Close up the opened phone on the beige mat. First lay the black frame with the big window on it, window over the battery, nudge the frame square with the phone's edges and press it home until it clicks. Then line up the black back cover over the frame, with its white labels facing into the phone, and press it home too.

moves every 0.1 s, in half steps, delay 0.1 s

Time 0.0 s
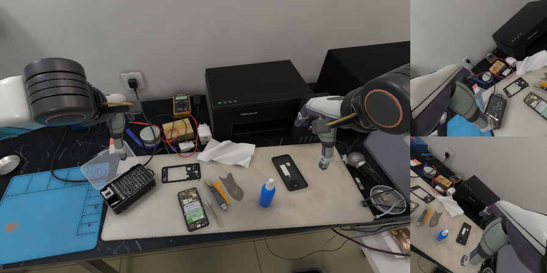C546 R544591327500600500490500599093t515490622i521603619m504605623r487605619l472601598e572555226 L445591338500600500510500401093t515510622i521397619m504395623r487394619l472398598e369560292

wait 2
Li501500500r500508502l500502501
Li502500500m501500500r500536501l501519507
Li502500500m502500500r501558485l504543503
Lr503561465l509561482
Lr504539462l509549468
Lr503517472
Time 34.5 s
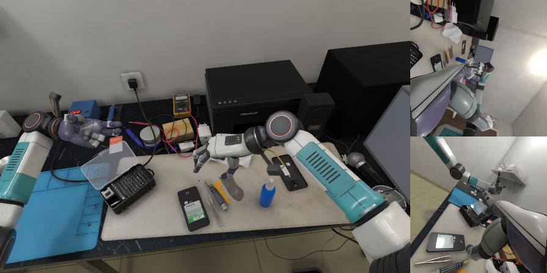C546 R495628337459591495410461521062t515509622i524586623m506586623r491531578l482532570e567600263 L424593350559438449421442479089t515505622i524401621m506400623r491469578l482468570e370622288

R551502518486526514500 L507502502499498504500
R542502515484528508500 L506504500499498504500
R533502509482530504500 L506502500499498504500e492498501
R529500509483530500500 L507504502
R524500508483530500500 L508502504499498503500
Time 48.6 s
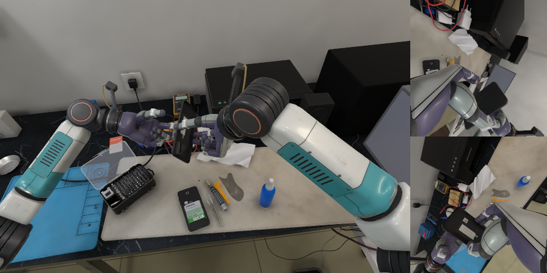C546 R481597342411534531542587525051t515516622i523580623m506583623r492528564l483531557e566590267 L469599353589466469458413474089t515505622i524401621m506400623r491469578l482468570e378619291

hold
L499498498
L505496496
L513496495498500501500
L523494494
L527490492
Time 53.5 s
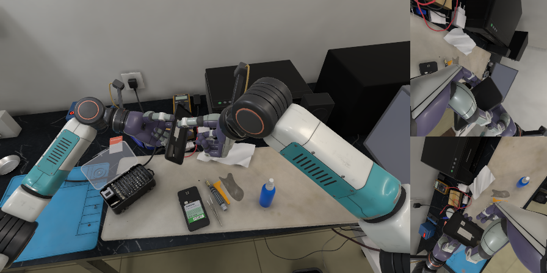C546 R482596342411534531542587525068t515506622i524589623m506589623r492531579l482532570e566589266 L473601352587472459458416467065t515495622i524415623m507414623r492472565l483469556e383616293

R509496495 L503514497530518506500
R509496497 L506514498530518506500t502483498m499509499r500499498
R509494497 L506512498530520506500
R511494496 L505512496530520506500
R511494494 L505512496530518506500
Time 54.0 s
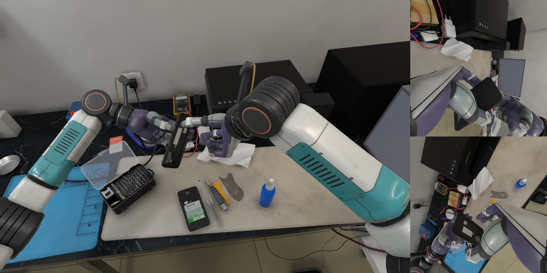C546 R485595341411534531542587525068t515506622i524589623m506589623r492531579l482532570e568589264 L473605351579491439455424453065t515494622i524415623m506414623r492472564l483469556e389610296

R512494493 L505514496532518505500
R515494495 L507512495532518507500
R515492495 L507512495531520508500
R514492493 L507512495530520506500t500484498e511470507
R517492494 L506514493530518506500e500472506
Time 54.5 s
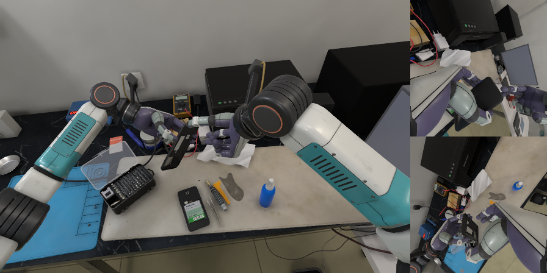C546 R489594339411534531542587525068t515506622i524589623m506589623r492531579l482532570e569588261 L475610350566515427449437441065t516494622i524414623m506414623r492471564l483469556e394604298

R517492494 L504512494532518505500e500474506
R519492493 L507512495532518505500e504476505
R519492493 L507512495530518506500e504476505
R521490494 L506512493530518506500e499478504
R521490494 L504514494530518506500
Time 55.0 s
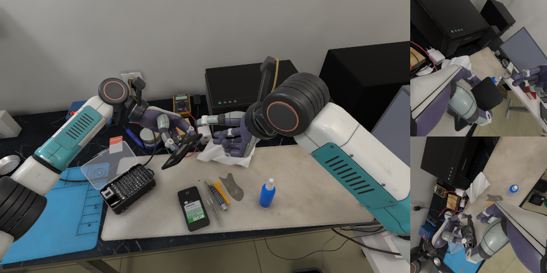C546 R494592338411534531542587525068t515506622i524589623m506589623r492531579l482532570e571587257 L476615348552541424441453434065t515494622i524415623m506414623r492471564l483469556e394598299

R519490495 L505512492530520506500
R519490495 L507512491532520505500t499484498
R519490495 L508512493532518505500
R518492496 L505514492530518506500
R516492496 L505514492530518506500
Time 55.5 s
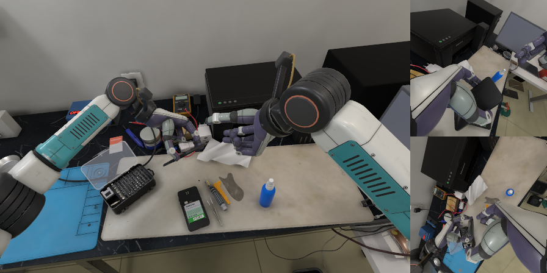C546 R499589337411534531542587526068t515506622i524589623m506589623r492531579l482532570e572586253 L477620347536564432431468434065t514494622i524415623m506414623r492471564l483469556e394597299

R516492496 L505514492532518505500
R516492496 L505512492532520505500
R514494497 L505512492530520506500
R512494498 L505514492530518506500
R512494498 L505516490530518506500e485496501
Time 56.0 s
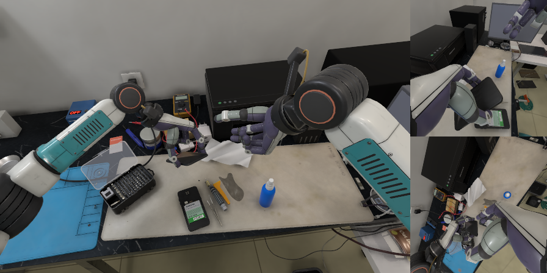C546 R504588336411534531542587525068t515506622i524589623m506589623r492531579l482532570e573585251 L478624345520583448421482441065t514494622i524415623m506414623r492471564l483469556e392597299

R512492498 L505514490530518506500
R512492498 L505514490532520505500
R510494498 L505514490532520505500
R506496498 L505516490530518506500
R506496498 L507516489530518506500
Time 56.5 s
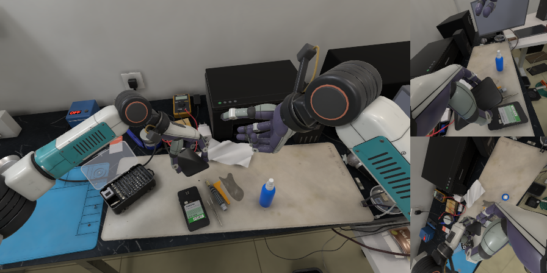C546 R507586336411534531542587525068t515506622i524589623m506589623r492531579l482532570e574584250 L479629344508596473412494452065t514494622i524415623m506414623r492471564l483469556e389597299

R508496499 L505516490530518506500
R506496500 L503512490525516506500
R504496501 L504512492520514503500
L502508495516510503500
R502498499 L501504496511506502500
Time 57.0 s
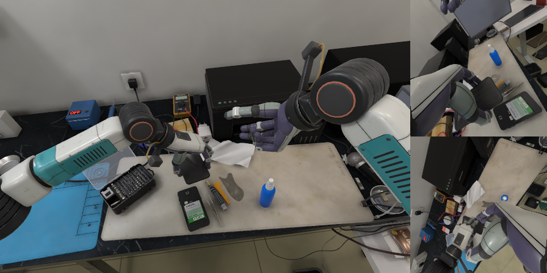C546 R508585336411534531542587525068t515506622i524589623m506589623r492531579l482532570e574584250 L480634342501600496406499465065t514494622i524415623m506414623r492471564l483469556e386599299

R502498499 L501502496
hold
L500500500500502500500
hold
L500498500500500500500
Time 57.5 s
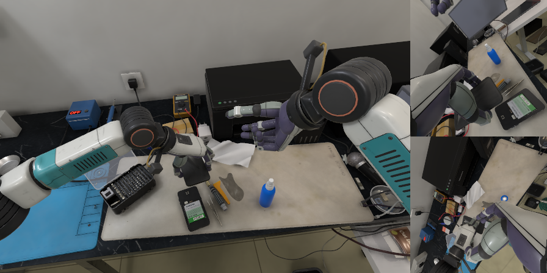C546 R509585336411534531542587525068t515506622i524589623m506589623r492531579l482532570e574584250 L480634342500600500405500467065t514494622i524415623m506414623r492471564l483469556e386599298

hold
L499500498
L498508490
L497516480
L497528467503498501500
L497540456
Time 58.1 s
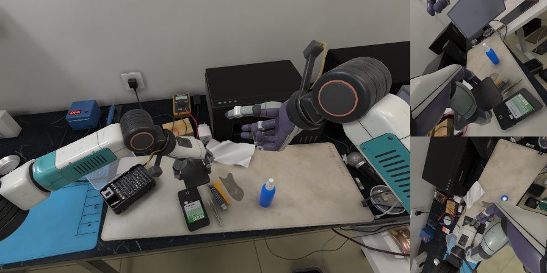C546 R509585336411534531542587525068t515506622i524589623m506589623r492531579l482532570e574584250 L480637339500600500406500467065t514494622i524415623m506414623r492471564l483469556e383601298

L496550448503498503500e476522492
L495558446503498503500e478524491
L497558452503500501500t501484498m500510499e481528490
L497556463503500501500
L498546477
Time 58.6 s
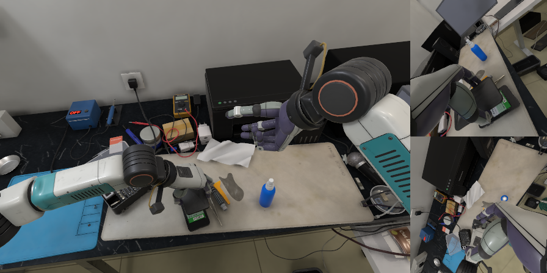C546 R508585336411534531542587525068t515506622i524589623m506589623r492531579l482532570e574584250 L479651326498600503406499466065t514494622i524415623m506414623r492471564l483469556e378608295

L498536490
L499524496
L499514498
hold
L500500500
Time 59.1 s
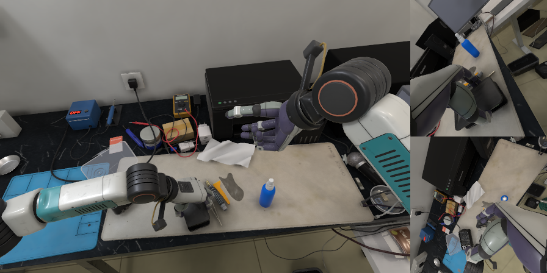C546 R508585336411534531542587525068t515506622i524589623m506589623r492531579l482532570e574584250 L478659324497600503406499466065t514494622i524415623m506414623r492471564l483469556e378612294

hold
hold
L501506502497500499500
L498514505493502498500
L498518505493502498500
L499518503493500498500
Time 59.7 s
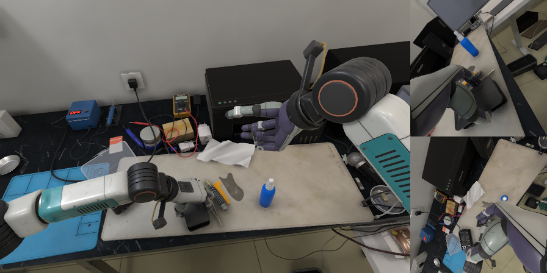C546 R508585336411534531542587525068t515506622i524589623m506589623r492531579l482532570e574584249 L478662325498600500406498467065t514494622i524415623m506414623r492471564l483469556e378614294

L500516500
L501512502497500499500
L501508502
L500506500
L497504497
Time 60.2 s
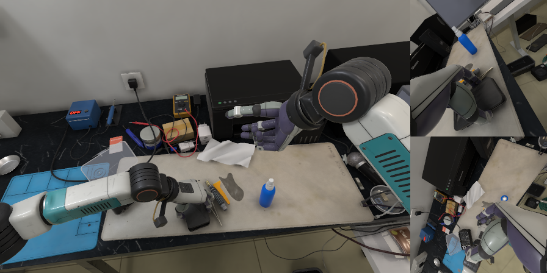C546 R509585336411534531542587525068t515506622i524589623m506589623r492531579l482532570e574584249 L479665325499600497406498466065t514494622i524415623m506414623r492471564l483469556e379615293

L495502498
L497500497
L501500496
L502500495
L502500495
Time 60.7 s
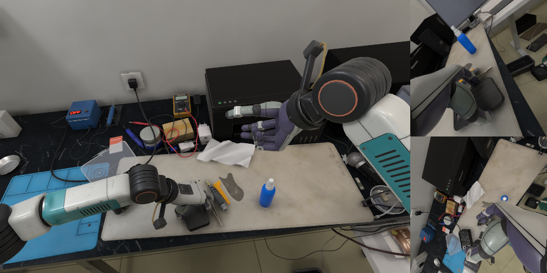C546 R509585336411534531542587525068t515506622i524589623m506589623r492531579l482532570e574584250 L478666325499600497406498466065t514494622i524415623m506414623r492471564l483469556e378616293

L503500497504500501500
L501502497507500502500
L501502497508500504500
L501502497505500502500
hold
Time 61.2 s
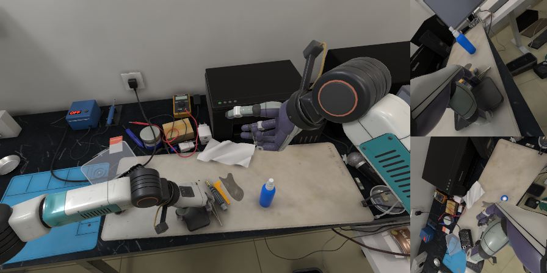C546 R508585336411534531542587525068t515506622i524589623m506589623r492531579l482532570e574584249 L479666324498600502406498466065t514494622i524415623m506414623r492471564l483469556e378616293

L499502498
hold
L499502498501500502500
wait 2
Lt501488499i499508500m500507499
Lt500496500i500503500m500502500r500500499
Lt500501500i500499500m500499500r500500499
Lr499500500
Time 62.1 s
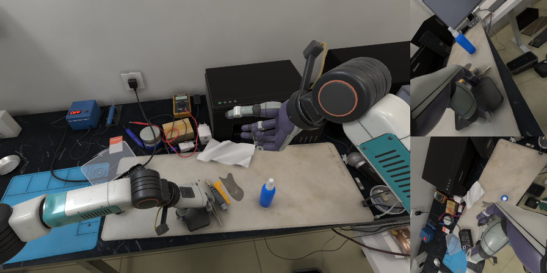C546 R508585336411534531542587525068t515506622i524589623m506589623r492531579l482532570e574584249 L479666324497600503406498466067t514495622i524413623m506413623r492471564l483469556e378616293

Lt500501500i500499500m500499500r499500500
L500502500t500501500r500500499
Lt500503500i500497500m500497500r500500501l500500501
Lt500505499i500494499m500495500r500500503l500501504
Lt501503500i500495500m500494500r500499506l500500508
Lt501499500i500498500l500500506
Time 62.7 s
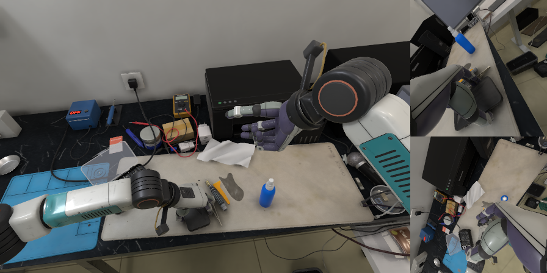C546 R508585336411534531542587525068t515506622i524589623m506589623r492531579l482532570e574584249 L479666324497600502406498466075t514499622i524408622m506409623r492472566l482469558e378616293

L500498500m500497500r499498508l500499508
L500490500l500499505
L500482500t500498500i500501500m500501500r499498507l500499507
L498480505499502498500t500495500i500504501m500506500l500499505
L494484513t500492500i500508501m500509500
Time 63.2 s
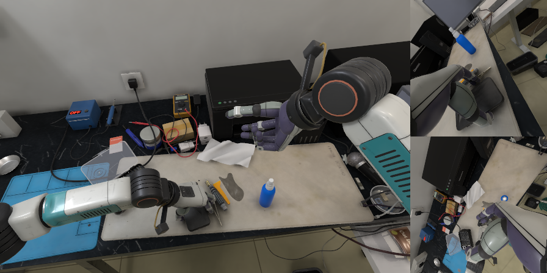C546 R509585336411534531542587525068t515506622i524589623m506589623r492531579l482532570e574584250 L479664324497600502406498466075t515497622i524408622m506407623r491469577l482468568e378615293

L492490520497500497500t500490500i500510501m500511500
L491494522497500497500t500491500i500511500m500511500
L492498520497502497500t500493500i500503500m500505500
L493498515t500495500i500501500m500504500
L496500508t499500500m500501500e499492503
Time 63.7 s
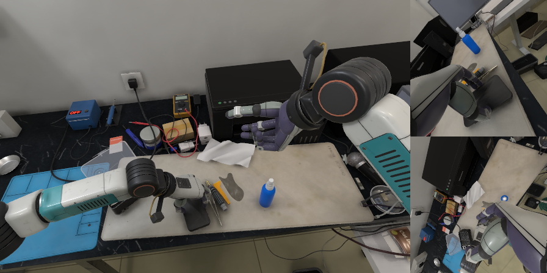C546 R508585336411534531542587525068t515506622i524589623m506589623r492531579l482532570e574584250 L477662329500600500405500468050t515485622i524420623m506420623r491468579l482468570e377614293

Lt500502499i500503499m500504499r500501498l501500499
L500502500t500503500i500498500m500501500r500500499l500500501
Lt500499500i500501500l500500501
L500502500i500502500m500501500
L500502500t501492499i500507500m500504499r500501497l501500498
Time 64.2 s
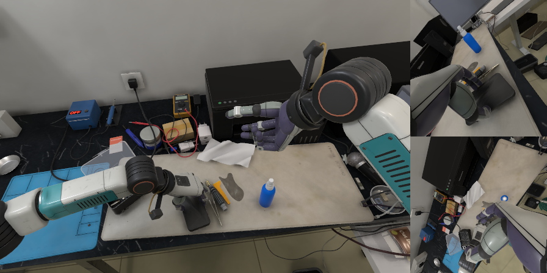C546 R508585336411534531542587525068t515506622i524589623m506589623r492531579l482532570e574584249 L476663330500600500405500468049t515485622i524419623m506422623r491468578l482468570e377613294

L499504498t500498500i500499500m500499500r500500499l501499500
Li500501500m500499500
L499504498i500499500m500497501
Lt500502500l500500501
Lm500497501
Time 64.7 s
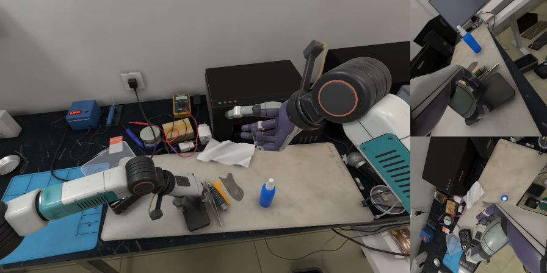C546 R508585336411534531542587525068t515506622i524589623m506589623r492531579l482532570e574584249 L476663330500600500405500468044t515482622i524422623m506423623r491468578l482468570e377613294

hold
hold
L499510498t500503500
L499516498m501497500
L499520498t500502501
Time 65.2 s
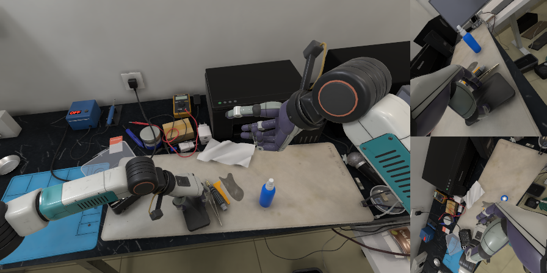C546 R508585336411534531542587526068t515506622i524589623m506589623r492531579l482532570e574584249 L476663330500600500405500468045t515483621i524422623m506422623r491468578l482468570e377614293

L499524498t500502501
L497526499t500498501i500502500m500502500r500501499
L497528497t501491499i500505499m500505499r500501496l501500498
L497530497t501486498i499507499m500507499l502501496
Lt501491499i500505500m500505500r500501496
Lt501490499r500501496l502501496
